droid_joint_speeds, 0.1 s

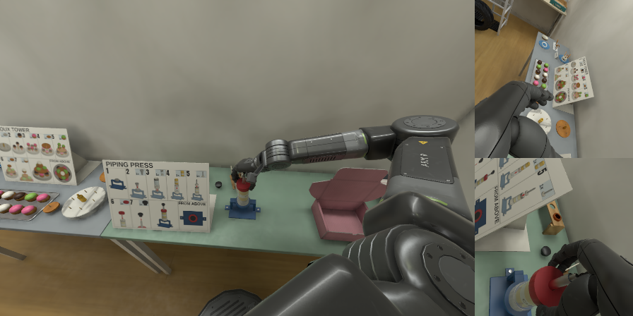R joints 99 72 -117 126 55 -45 47, 403 -250 193, -1 0 -100, 92 38 -1, 52, tips 15 14 124, 24 81 125, 7 81 125, -11 43 56, -22 42 51. L joints -7 134 23 123 -111 55 -8, 494 301 543, 83 -37 -43, -29 -93 23, 96, tips 15 12 123, 21 -106 124, 4 -106 125, -13 -107 122, -28 -104 102. Torso joints 385. Base. Head -28 42. Camera 65 -40 684, 66 -35 -67, -47 -88 0

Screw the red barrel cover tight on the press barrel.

[-0.33, -0.43, 0.30, 0.25, -0.61, -1.46, 2.18, 0.61, 0.000, 0.000, 0.000, 0.000, 0.000, 0.000, 0.000, 0.000, 0.000, 0.000, 0.000, 0.000, 0.000, 0.000, 0.000, 0.00, 0.00, 0.00, 0.00, 0.00, 0.00, 0.00, 0.00, 0.000, 0.000, 0.000, 0.000, 0.000, 0.000, 0.000, 0.000, 0.000, 0.000, 0.000, 0.000, 0.000, 0.000, 0.000, 0.000, 0.000, 0.000, 0.00, 0.00, 0.00]
